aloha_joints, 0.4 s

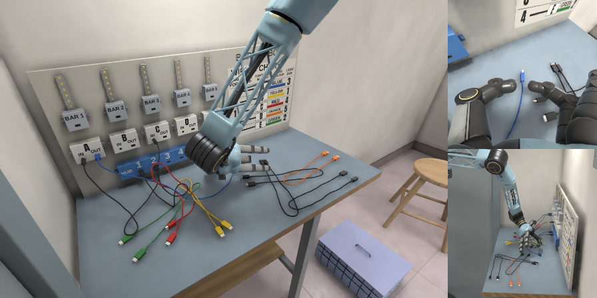R joints -3 89 34 89 49 -74 50, 783 200 53, 67 -41 -62, -42 -90 14, 20, tips 0 -23 158, 30 125 157, 0 20 160, -30 124 157. Torso joints 772. Camera 146 392 505, 83 -22 -51, -27 -96 -3
[-0.060, 1.553, 0.591, 1.559, 0.855, -1.286, 0.877, 0.13, 0.000, -0.023, 0.158, 0.030, 0.125, 0.157, 0.000, 0.020, 0.160, -0.030, 0.124, 0.157, 0.772]

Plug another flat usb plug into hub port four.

[-0.097, 1.631, 0.585, 1.420, 0.899, -1.351, 0.914, 0.04, 0.000, -0.016, 0.155, 0.030, 0.121, 0.160, 0.000, 0.010, 0.155, -0.030, 0.119, 0.161, 0.772]
